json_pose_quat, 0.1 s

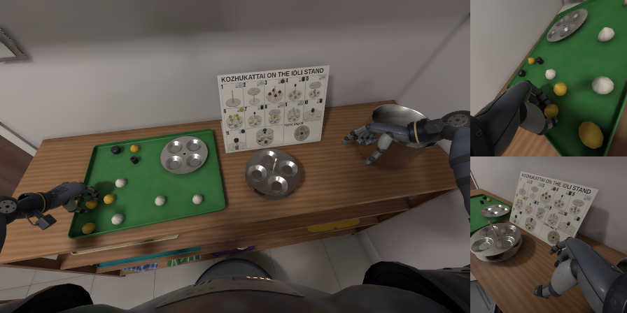R 463 -419 153, -19 46 -87, 93 38 0, 52, tips 15 1 125, 15 92 126, 6 44 74, -10 40 66, -21 39 60. L 389 478 20, 0 0 -100, -92 40 0, 15, tips 15 -26 124, 16 -68 125, 6 -45 64, -10 -42 57, -22 -41 52. Base. Head -3 55. Camera 122 -5 642, 57 -3 -82, -6 -100 0
{"right": {"position": [0.463, -0.419, 0.153], "rotation": [0.213, -0.538, -0.803, -0.145], "gripper": 0.052, "thumb": [0.015, 0.001, 0.125], "index": [0.015, 0.092, 0.126], "middle": [0.006, 0.044, 0.074], "ring": [-0.010, 0.040, 0.066], "little": [-0.021, 0.039, 0.060]}, "left": {"position": [0.389, 0.478, 0.020], "rotation": [0.000, 0.549, -0.836, 0.001], "gripper": 0.015, "thumb": [0.015, -0.026, 0.124], "index": [0.016, -0.068, 0.125], "middle": [0.006, -0.045, 0.064], "ring": [-0.010, -0.042, 0.057], "little": [-0.022, -0.041, 0.052]}, "base": [0.000, 0.000, 0.000], "head": [-0.060, 0.960]}

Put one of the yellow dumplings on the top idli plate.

{"right": {"middle": [0.006, 0.044, 0.075]}, "left": {"rotation": [0.001, 0.549, -0.836, 0.000], "gripper": 0.000, "thumb": [0.016, -0.033, 0.123], "index": [0.015, -0.061, 0.124], "ring": [-0.010, -0.043, 0.057], "little": [-0.021, -0.041, 0.052]}}
